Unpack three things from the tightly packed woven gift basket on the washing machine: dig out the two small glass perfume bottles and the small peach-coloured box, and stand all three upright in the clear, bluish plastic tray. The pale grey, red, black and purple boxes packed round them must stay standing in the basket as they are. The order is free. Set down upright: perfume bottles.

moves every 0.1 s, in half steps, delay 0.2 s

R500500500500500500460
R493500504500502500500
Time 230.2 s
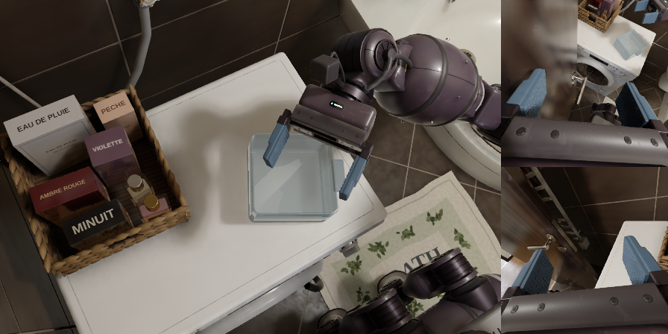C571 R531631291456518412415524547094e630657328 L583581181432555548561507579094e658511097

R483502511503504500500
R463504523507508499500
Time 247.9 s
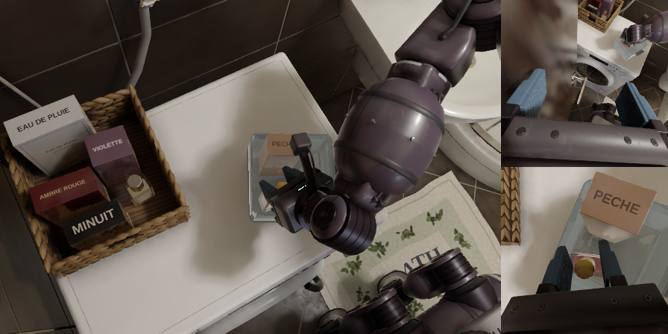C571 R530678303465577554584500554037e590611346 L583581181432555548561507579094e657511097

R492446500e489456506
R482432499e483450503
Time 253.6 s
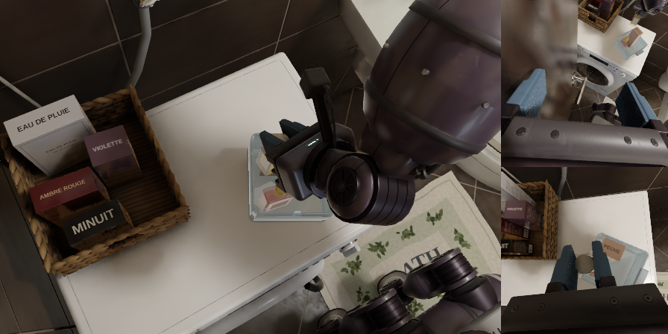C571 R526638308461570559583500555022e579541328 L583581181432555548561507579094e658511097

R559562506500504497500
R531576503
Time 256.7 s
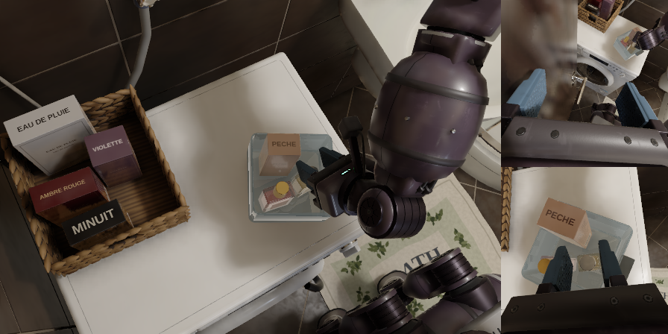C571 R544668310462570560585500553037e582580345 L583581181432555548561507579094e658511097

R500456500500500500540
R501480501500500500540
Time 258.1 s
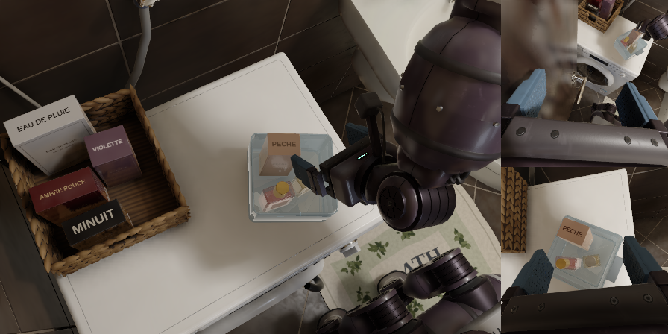C571 R544654310462571560585501553094e577554335 L583581181432555548561507579094e658511097

hold
hold
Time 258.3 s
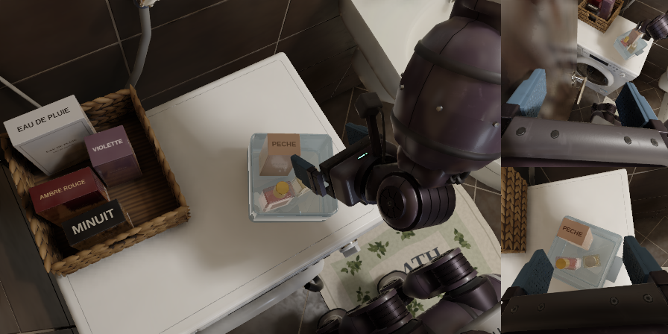C571 R544654310462571560585501553094e577554335 L583581181432555548561507579094e658511097

hold
hold
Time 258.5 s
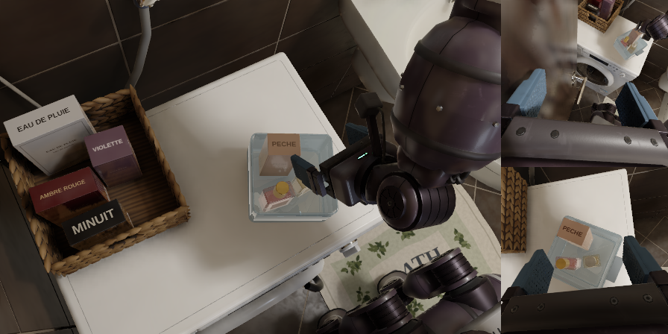C571 R544654310462571560585501553094e577554335 L583581181432555548561507579094e658511097

done
